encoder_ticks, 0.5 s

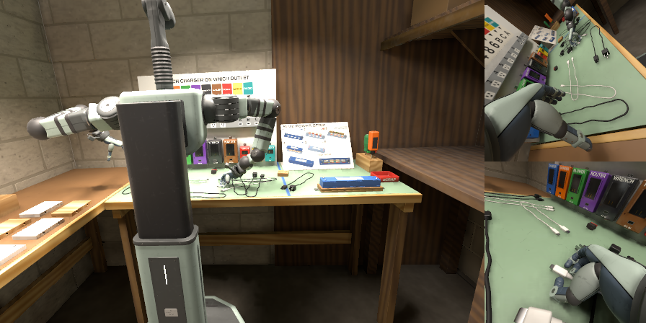R joints 92 39 6 118 -41 14 -65, 330 -136 -2, -21 51 -83, 92 39 0, 13, tips 15 21 90, 14 57 91, 5 37 62, -8 34 56. L joints 140 103 52 112 79 -24 -137, 333 381 174, 0 -1 -100, -43 90 -1, 81, tips 13 10 103, 18 -89 104, 3 -90 105, -11 -90 102. Torso joints 827. Base. Camera -859 -319 447, 97 6 -25, 4 -100 -5
3098,2495,2122,3386,1577,2203,1314,13,15,21,90,14,57,91,5,37,62,-8,34,56,3641,3219,2637,3326,2948,1777,490,81,13,10,103,18,-89,104,3,-90,105,-11,-90,102,827,0,0,2048

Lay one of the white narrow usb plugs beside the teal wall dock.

3105,2497,2118,3393,1579,2203,1312,3,14,27,91,15,48,92,6,37,63,-8,34,55,3641,3219,2638,3327,2950,1777,490,81,13,10,103,18,-89,104,3,-89,105,-11,-90,102,827,0,0,2048
